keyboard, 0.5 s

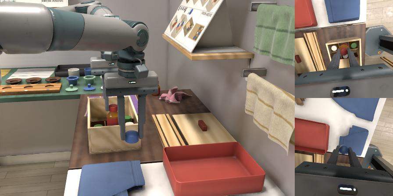R -41 368 707, 0 100 0, -98 0 -18, 36. L -114 376 920, 0 100 0, -98 0 -18, 29. Base. Camera 532, 0 35 94, 100 0 0

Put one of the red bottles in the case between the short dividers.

R> x6 L> f12 x6
